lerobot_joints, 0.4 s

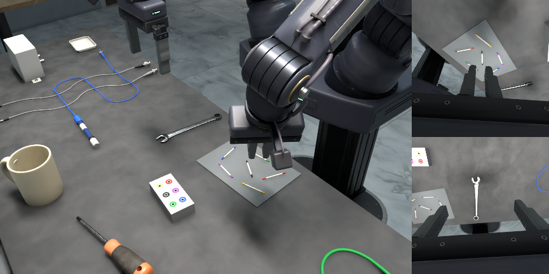R joints -21 38 5 76 -22 76 33, 512 -57 1004, 0 0 -100, 0 -100 0, 110. L joints 2 33 -7 90 2 68 48, 459 218 905, -21 -33 -92, 82 -57 2, 14. Torso joints 476. Camera 826 602 1358, -43 -65 -62, -81 59 -5
{"right_j1.pos": -21.3, "right_j2.pos": 38.2, "right_j3.pos": 5.1, "right_j4.pos": 75.7, "right_j5.pos": -21.9, "right_j6.pos": 76.2, "right_j7.pos": 32.7, "right_grip.pos": 100, "left_j1.pos": 2.3, "left_j2.pos": 33.5, "left_j3.pos": -7.0, "left_j4.pos": 90.3, "left_j5.pos": 2.0, "left_j6.pos": 68.0, "left_j7.pos": 47.6, "left_grip.pos": 13, "t1.pos": 476.4}

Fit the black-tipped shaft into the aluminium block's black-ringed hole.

{"right_j1.pos": -21.3, "right_j2.pos": 38.2, "right_j3.pos": 5.1, "right_j4.pos": 75.7, "right_j5.pos": -21.9, "right_j6.pos": 76.2, "right_j7.pos": 32.7, "right_grip.pos": 100, "left_j1.pos": 4.2, "left_j2.pos": 37.5, "left_j3.pos": -7.4, "left_j4.pos": 90.5, "left_j5.pos": 6.2, "left_j6.pos": 64.4, "left_j7.pos": 50.8, "left_grip.pos": 13, "t1.pos": 476.4}
